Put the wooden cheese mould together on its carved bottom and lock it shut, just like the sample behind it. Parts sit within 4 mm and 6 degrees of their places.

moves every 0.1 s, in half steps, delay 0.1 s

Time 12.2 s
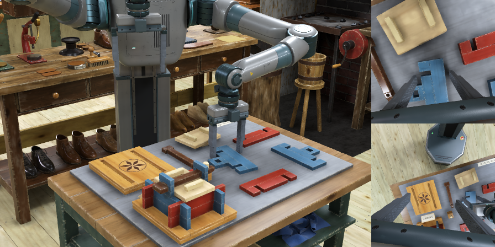C523 R463611615500600500597500525128e378546616 L533682618500600500588500547092e597598670

L499498502500500500460
L499498502500500500490
L499498502500500500490
L499498502500500500490
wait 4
R514508496503500488478 L499480502
R531520486506500474460 L499460502499500502500
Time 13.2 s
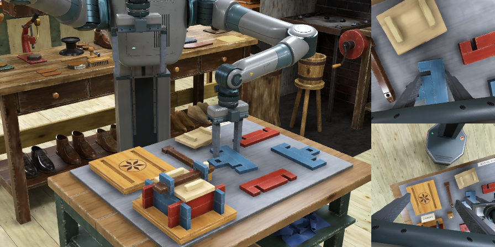C523 R463611615500600500597500525128e378546616 L533683618500600500588500547067e597598670

R561540471513500450477 L498428499496506514500
R587554458519500428474 L498406496491514527500
R606564449522500411500 L497398494484524547500
R614566444524500403478e430680494 L495400493479530560500e574496596
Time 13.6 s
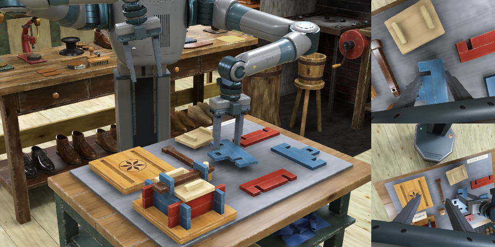C523 R471616611520598506595480524062e373556614 L532675617495600498589505545067e600595673

R619564440523502400500 L493400489475532567500e571504601
R619562440523502400496 L487400486473530563500
R619564447520504414500 L480414483477520547500
R617568457515504430500 L471436486
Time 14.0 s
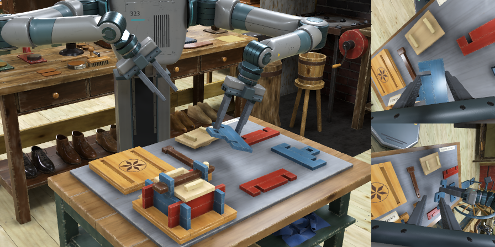C523 R487625604559579517576439520036e364584613 L532662616467594492589534531067e611594687

R601560478508504454500 L474462489
R580548494
R551528504 L490490501499502502500
hold
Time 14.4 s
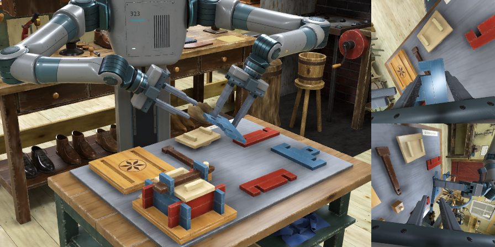C523 R505636598583551522550414513036e370606614 L528652613452587487584549521067e612595690

hold
L499498502500500500500
hold
hold
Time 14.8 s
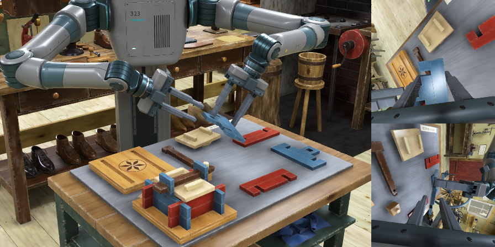C523 R508638598584550521548413512036e372608614 L528651614452587488584550521067e612595690

hold
hold
R498496503
hold
R498496503
R498496503
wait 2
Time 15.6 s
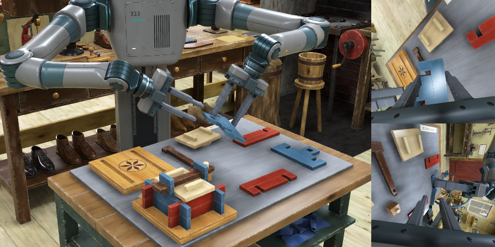C523 R508638599584550521548413512036e372608613 L528652614452587488584550521067e612595689

R515508506
R533518510500500500497
R557534517e553512489
R571540521500500500493
R567538520
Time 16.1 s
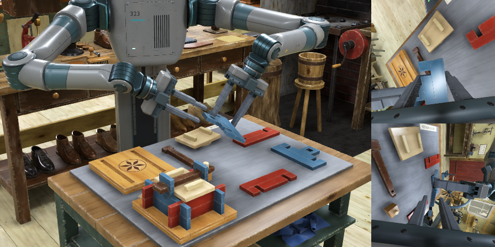C523 R512640599584550522548413512033e375609613 L528652614452587488584550521067e612595689

R553530517
R532518509
hold
hold
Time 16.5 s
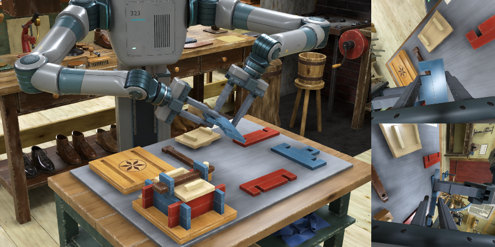C523 R522646602584550522548413512026e383611611 L528652614452587488584550521067e612594689

R501498503500502500474
hold
hold
hold
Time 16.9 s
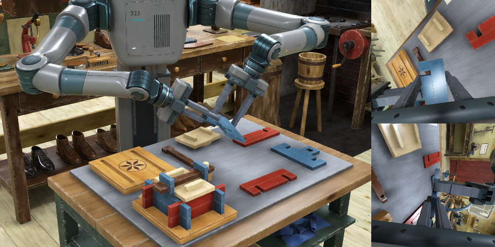C523 R522646602584550521548413512012e384611611 L528652614452587488584550521067e612594690

hold
hold
L497498501500500500521
hold
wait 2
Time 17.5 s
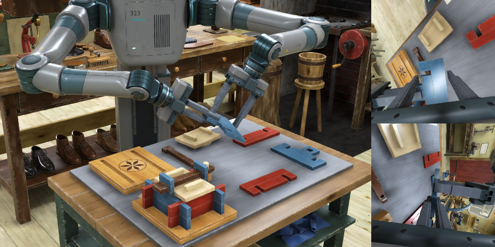C523 R522646602584550521548413512012e384611611 L528652614452587488584550521088e612594689

R488502500 L504490505
R473508496 L512474507
R442514485495496509500 L541460510499502497500
R403516471487492522500 L579456516497508494500
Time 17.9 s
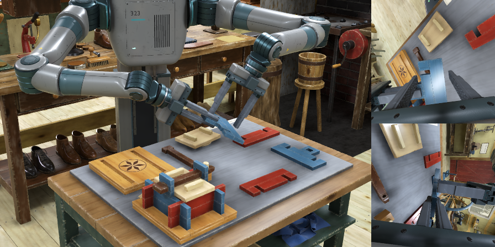C523 R521647602584550521549413512012e383611612 L528651614452587488584550521088e612594690

R368514460478486538500 L615472521490524485500
R346512454473480551500e450406494 L642500523483546474500
R334510452469474561500 L654528525480566463495e519492539
R329508449469472565500 L657548524480578456500e513494529
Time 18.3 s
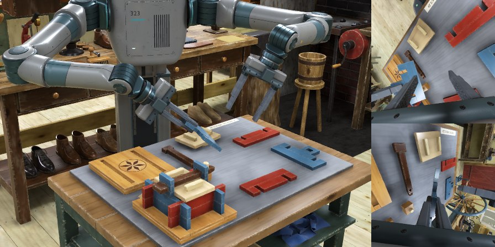C523 R502650596571567520562426525012e375605612 L546647617457590489590543506088e616591697

R325506447470470568500 L660556524482584452490e511496525
R322504445471468569500 L658558523483586453500e508498518
R323502446474466568500 L660558524489590455496e508498518
R323502446477466568500 L660558524494590455500
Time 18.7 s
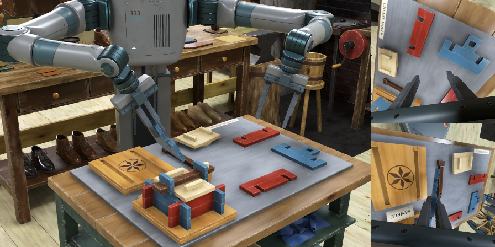C523 R476651587541590517577456546012e370589611 L570655620476597494590520462074e619591702

R336504451482470559500 L658562523498586460500
R358510457488480544500 L653566520501574463500
R392518467493488528500 L626568518502556473500
R430526480496494514500 L585566513
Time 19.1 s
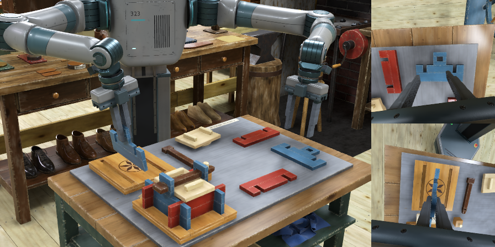C523 R452652580512599512578484560012e369580612 L594665623495600499568503427074e620591705

R462526489 L544552507501516491497
R483520497 L519532504
hold
hold
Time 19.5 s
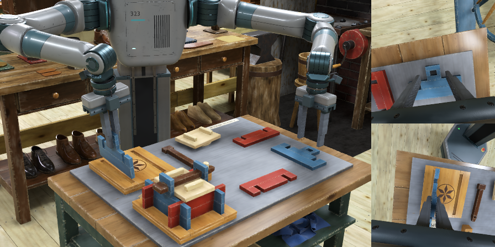C523 R446656578507599511578488562012e367581612 L603673624500600500560500420071e620594707

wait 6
L497496501
hold
hold
R499500502 L498500499
R499502502 L499504502
R498506503 L499508502
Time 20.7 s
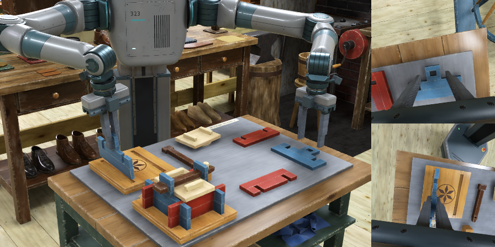C523 R446657578507599511578488562012e367581612 L603673624500600500560500420071e620594707

R498510503 L499512502
R498512503 L499514502
R497510501 L499514502
R498506496 L499514502
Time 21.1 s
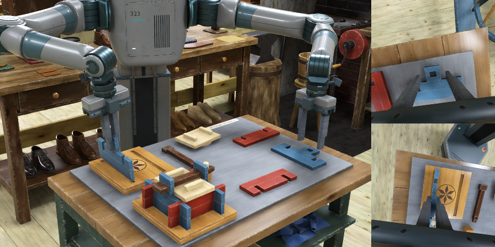C523 R446658578507599511578488562012e367582612 L603675624500600500560500420071e620595707

R498502496499498502500 L499512502
R498502496496498502500 L499510502
R500502500495500504500 L499508502
R503504502493500505500 L499510502
